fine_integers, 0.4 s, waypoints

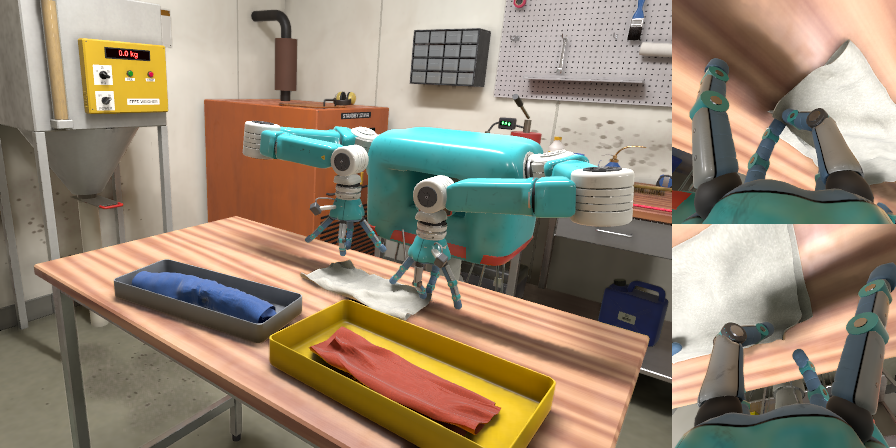R 336 -104 61, 0 0 -100, -91 -42 0, 34, tips 0 -24 123, 94 0 110, 0 24 123, -92 0 112. L 368 136 29, -1 0 -100, 100 -5 -1, 0, tips 0 7 122, 76 0 122, 0 -6 123, -83 0 119. Base. Camera 1237 571 450, -75 -59 -28, -63 78 4
33595,-10420,6125,-26429,16901,-12,3429,0,-2391,12335,9432,0,11026,0,2379,12323,-9206,0,11216,36842,13626,2947,-22720,-21631,99,0,0,685,12181,7551,0,12222,0,-622,12296,-8303,0,11881,0,0,0

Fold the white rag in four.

32608,-10167,4044,-28880,12237,-1,3438,0,-2383,12337,9685,0,10783,0,2418,12283,-9601,0,10823,36820,13633,2889,-22718,-21626,111,0,0,-1407,10634,7542,0,12229,0,2659,9519,-8495,0,11717,-14,0,0
